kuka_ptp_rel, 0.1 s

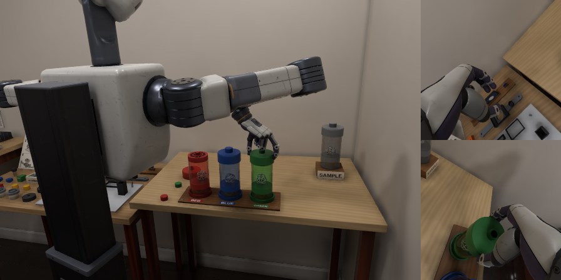R joints 98 43 -112 113 76 -107 160, 471 -268 1011, 1 -1 -100, 1 -100 1, 81, tips 15 1 124, 24 96 125, 6 97 125, -10 43 56, -22 41 51. L joints 119 91 -115 125 69 -62 39, 466 390 1093, 1 0 -100, -100 0 -1, 32, tips 15 -24 124, 24 -70 125, 6 -70 125, -10 -40 66, -22 -39 60. Torso joints 772. Base. Camera -494 -608 1391, 83 48 -30, 48 -87 -5

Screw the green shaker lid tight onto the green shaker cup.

R: PTP_REL {A1 0.24, A2 0.14, A3 0.12, A4 0.14, A5 0.17, A6 -0.19, A7 -0.11}
R: GRIP(66.0)
R: SET_thumb({thumb_x -0.4, thumb_y -9.0, thumb_z 2.0})
R: SET_index({index_x 0.3, index_y 4.5, index_z -0.1})
R: SET_middle({middle_x 0.8, middle_y 4.6, middle_z 0.8})
L: PTP_REL {A1 0.02, A2 0.07, A3 0.01, A4 0.06, A5 -0.01, A6 -0.03, A7 -0.01}
L: GRIP(31.4)
